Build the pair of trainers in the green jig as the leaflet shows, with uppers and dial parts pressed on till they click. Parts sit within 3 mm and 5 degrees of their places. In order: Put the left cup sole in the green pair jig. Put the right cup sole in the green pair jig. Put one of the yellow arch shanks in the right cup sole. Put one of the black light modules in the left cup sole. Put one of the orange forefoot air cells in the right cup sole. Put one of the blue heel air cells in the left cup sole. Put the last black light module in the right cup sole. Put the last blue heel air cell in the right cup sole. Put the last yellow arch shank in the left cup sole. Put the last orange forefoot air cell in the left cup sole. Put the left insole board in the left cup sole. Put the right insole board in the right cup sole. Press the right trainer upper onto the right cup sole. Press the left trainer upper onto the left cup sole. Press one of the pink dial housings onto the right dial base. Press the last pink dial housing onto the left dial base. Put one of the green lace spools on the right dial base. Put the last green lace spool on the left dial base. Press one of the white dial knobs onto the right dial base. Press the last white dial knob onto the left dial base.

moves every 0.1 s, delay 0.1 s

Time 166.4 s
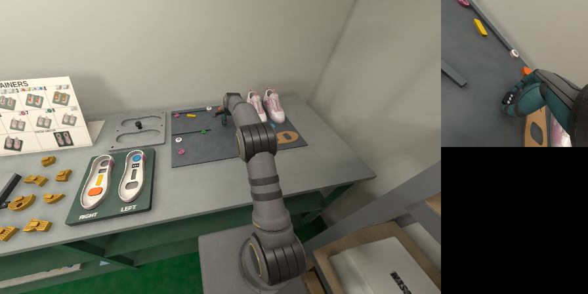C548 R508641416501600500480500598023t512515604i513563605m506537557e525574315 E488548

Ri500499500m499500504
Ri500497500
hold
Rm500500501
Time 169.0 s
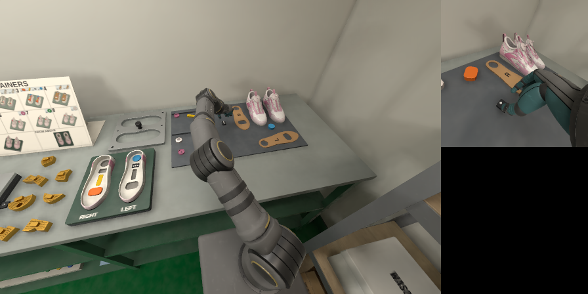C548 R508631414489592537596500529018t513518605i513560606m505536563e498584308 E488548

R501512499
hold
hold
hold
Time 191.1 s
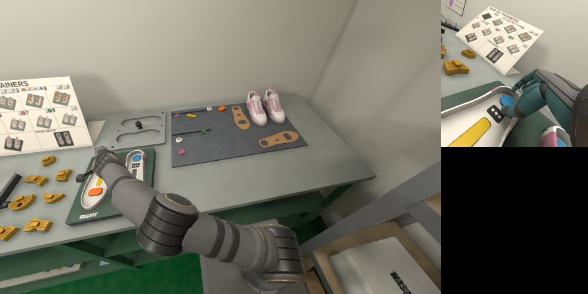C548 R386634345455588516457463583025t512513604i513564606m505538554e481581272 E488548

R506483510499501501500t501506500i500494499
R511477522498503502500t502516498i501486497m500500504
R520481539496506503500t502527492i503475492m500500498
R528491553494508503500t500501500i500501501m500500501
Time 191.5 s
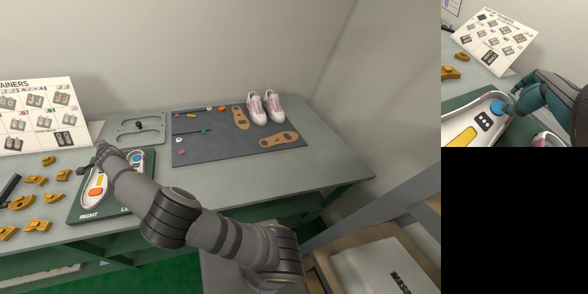C548 R388628350454588515459464584011t513522604i514555604m506537561e482579274 E488548

R534498562492510503500i499509503
R537501564492510504500t499489504i498513504m500500502
R540501562492510504500m500500501
R542501560492510504500
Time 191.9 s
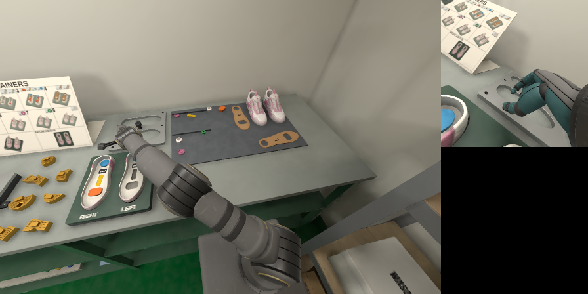C548 R400628371453587513471471591014t513521604i513558605m506536562e486579287 E488548

R545501558493510504500
R547501556493510504500e516509531
R550502554493510504500
R552502552493510504500
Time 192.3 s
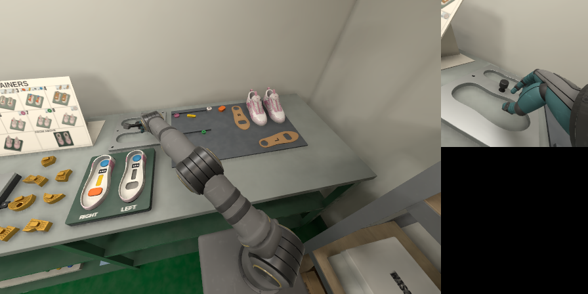C548 R418628394450586511486480597015t513520605i513559605m506536562e494582303 E488548

R554501550493510505500
R556501548493511505500
R558502545493510505500
R560502542493510504500
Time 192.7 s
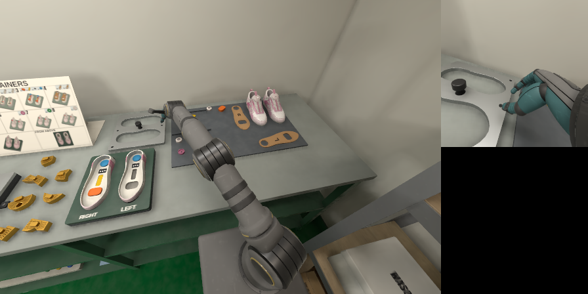C548 R435629410447584510498487599015t513520605i513559605m506536562e500584310 E488548

R562502540493510504500
R562503537494510504500
R558507533495509505500
R550512527495508504500
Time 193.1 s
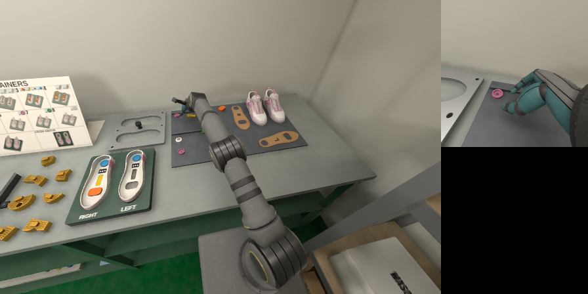C548 R456630424443582509510496599015t513520605i513559605m506536562e509589319 E488548

R532516517
R515517508
R503512502
hold
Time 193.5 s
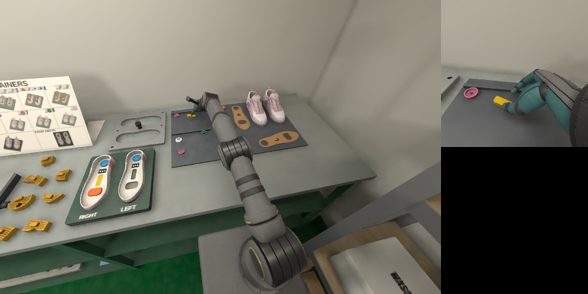C548 R467635430442581509516500599015t513520605i513559605m506536562e514595324 E488548

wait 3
R501499500
R499501500
R496506500
R493510500500501500500
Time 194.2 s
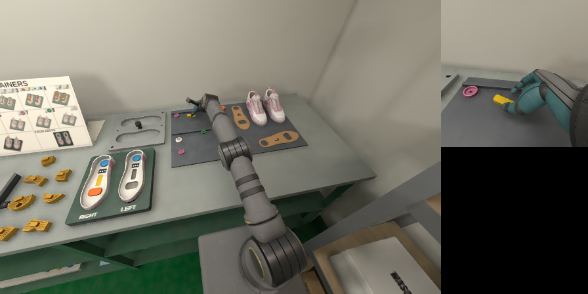C548 R466636430442581510516500599015t513520605i513559605m506536562e514596324 E488548

R493511500
R494508500
hold
R500502500
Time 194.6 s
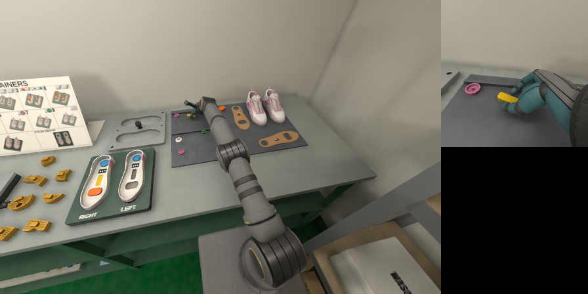C548 R464640430442581510517500599015t513520605i513559605m506536562e513599325 E488548

R501500500
Rt500508500i500495500
hold
Ri500494500
Rt499506500i500494500
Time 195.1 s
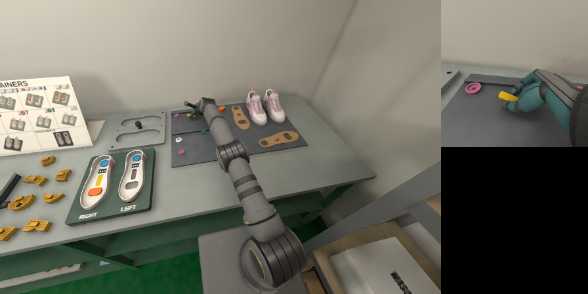C548 R464640430442581510517500599009t513525605i513556606m506536562e513599325 E488548

Rt499506500i500494500
Rt500504499i501496499
Rt500508497i501493497m500500498
Rt500507497i501494498m500500497
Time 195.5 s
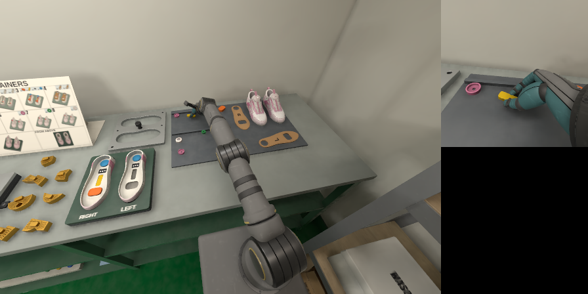C548 R464640430442581510517500599004t513528606i513553606m506536562e513599325 E488548

Rt500505498i501497499
Rm500500497
hold
Ri500495499
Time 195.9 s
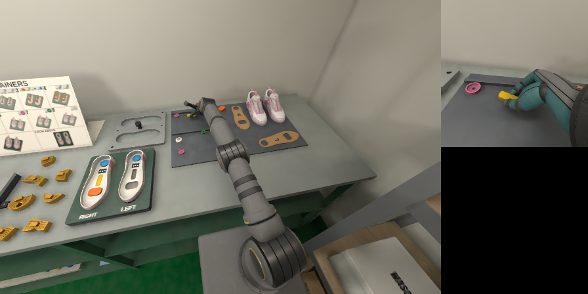C548 R464640430442581510517500599004t514528605i513553606m506537559e513599325 E488548

hold
hold
R501497500
R502492500
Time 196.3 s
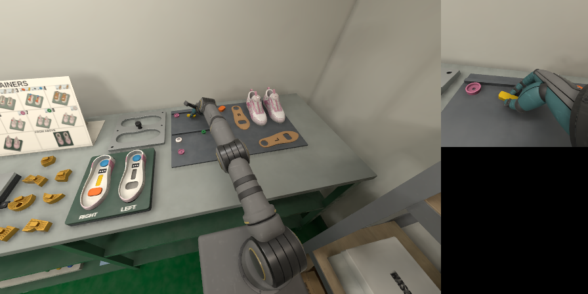C548 R464640430442581510517500599004t513528605i513553606m506537558e513599325 E488548

R509480498500498500500
R520471495500495500500
R541474490499490501500
R558483484499486501500
